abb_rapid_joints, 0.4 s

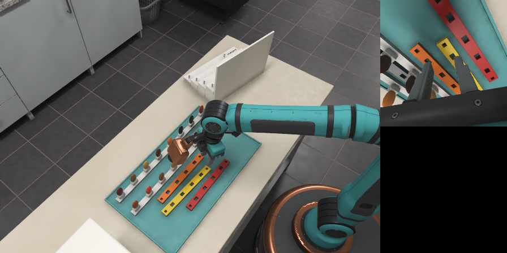R joints -32 -5 110 5 71 -43, 520 304 97, 1 10 -99, -96 29 2, 34. Base. Camera 150 753 1096, 42 -41 -81, -70 -72 0
MoveAbsJ [-31.7,-5.2,109.9,4.8,71.4,-42.5], vmax, fine, tool0;
g_MoveTo 33.6;
Set_base [0.0,0.0,0.0];

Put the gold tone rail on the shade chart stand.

MoveAbsJ [-39.7,0.5,108.3,6.1,66.7,-49.9], vmax, fine, tool0;
Set_base [0.0,0.2,0.0];
